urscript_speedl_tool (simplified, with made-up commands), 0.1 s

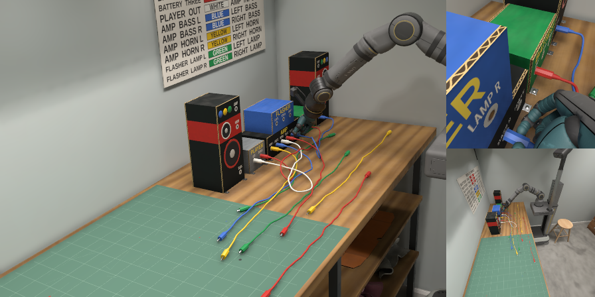R 198 633 1737, -66 75 -1, 49 44 75, 2, tips 12 30 90, 16 51 92, 6 38 53. Base. Camera 664, -3 35 93, 100 7 0

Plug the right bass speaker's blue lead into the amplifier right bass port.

speedl(in_tool([-0.004, -0.004, -0.059, 0.00, 0.00, 0.00]), a=5)
rq_move(239)
set_thumb([0.000, 0.000, 0.000])
set_index([0.000, 0.000, 0.000])
set_middle([0.000, 0.000, 0.000])
set_base([0.000, 0.000, 0.00])
